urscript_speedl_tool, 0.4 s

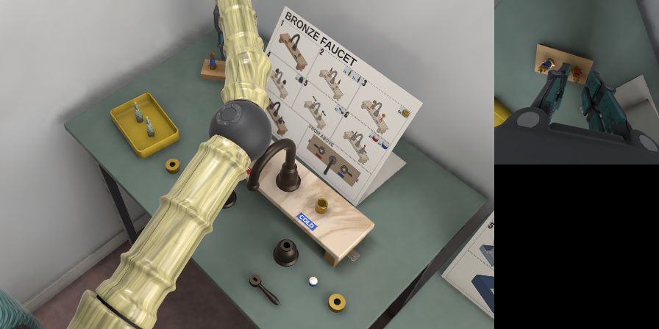R -53 1031 1089, 0 100 1, 98 0 -18, 30. Camera 1129, -1 82 57, 100 1 0

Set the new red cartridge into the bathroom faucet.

speedl(in_tool([0.000, 0.001, 0.090, -0.01, -0.01, -0.01]), a=5)
rq_move(187)
